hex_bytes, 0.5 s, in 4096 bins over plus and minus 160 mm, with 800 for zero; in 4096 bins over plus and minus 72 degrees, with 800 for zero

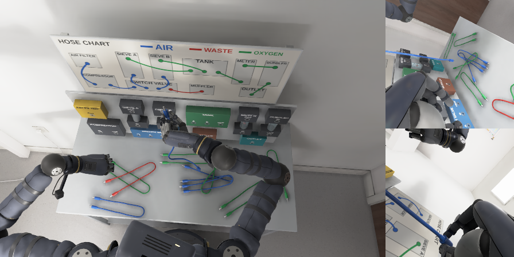R -83 793 408, -36 2 93, -93 0 -36, 1, tips 15 35 124, 17 58 127, 6 45 63, -10 43 56, -22 42 51. L -344 1070 332, 6 91 42, -99 0 16, 14, tips 15 -26 125, 15 -67 125, 6 -44 74, -10 -40 66, -21 -39 60. Base. Camera 1442, 0 91 42, 100 1 0

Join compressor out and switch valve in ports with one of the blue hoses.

80980D7FC800800800FFF800800800800800800800800800800800800800800800800800800800800800DB8800800800800800800800800800800800800800800800800800906
